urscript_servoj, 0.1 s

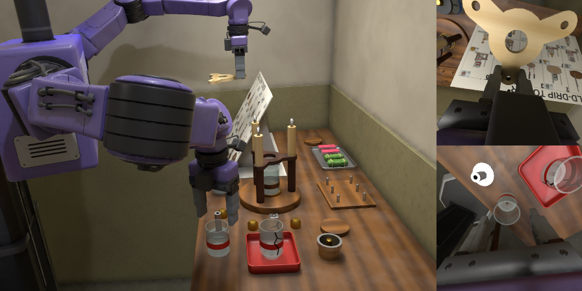R joints 102 66 59 135 54 86 2, 353 -215 110, 1 0 -100, 67 -74 1, 68. L joints 127 34 49 75 93 100 -21, 591 255 313, 0 0 -100, 31 95 0, 29. Torso joints 754. Camera 173 -906 541, 25 90 -36, 95 -29 -7
servoj([1.7834, 1.1526, 1.0312, 2.3529, 0.9384, 1.5068, 0.0380]) # right
rq_move(70) # right
servoj([2.2173, 0.5886, 0.8612, 1.3022, 1.6273, 1.7417, -0.3680]) # left
rq_move(177) # left
set_torso([0.754])

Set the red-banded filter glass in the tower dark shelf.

servoj([1.7803, 1.1548, 1.0277, 2.3603, 0.9359, 1.5045, 0.0440]) # right
servoj([2.2175, 0.5882, 0.8611, 1.3018, 1.6273, 1.7426, -0.3684]) # left
rq_move(214) # left
